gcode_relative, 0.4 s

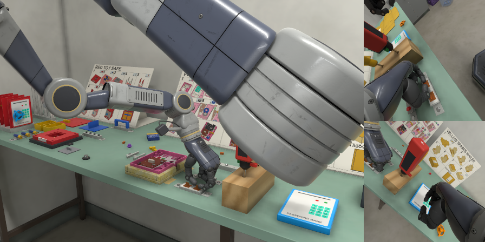R 436 -353 130, 0 0 -100, 99 17 0, 4, tips 18 33 106, 18 61 108, 6 44 74, -10 40 66, -21 39 59. L 482 -105 12, 0 17 -99, 0 99 17, 0, tips 17 -34 107, 19 -55 108, 7 -44 64, -10 -41 57, -21 -41 52. Base. Camera -206 -532 428, 79 55 -27, 57 -82 -1

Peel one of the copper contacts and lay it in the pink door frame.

T1 G91 G1 X0.0 Y0.0 Z0.0 A0.0 B0.0 C0.0 S4.5
T2 G91 G1 X-0.5 Y0.0 Z13.3
T2 M100 (middle) 0.0 -1.0 -1.5
T2 M100 (ring) 0.4 -1.0 -1.1
